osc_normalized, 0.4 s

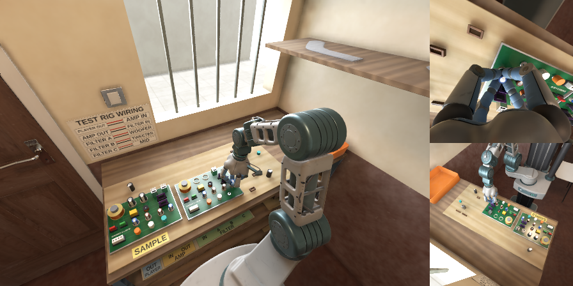R 412 -174 62, 4 9 -100, 36 93 10, 11, tips 0 -13 156, 16 0 156, 0 17 155, -13 0 156. Base. Camera 11 125 715, 67 -35 -65, -46 -89 0

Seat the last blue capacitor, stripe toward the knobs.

[0.000, 0.000, 0.036, 0.000, 0.000, 0.000, 1.00, 0.000, 0.000, 0.000, 0.000, 0.000, 0.000, 0.000, 0.000, 0.000, 0.000, 0.000, 0.000, 0.000, 0.000, 0.000]
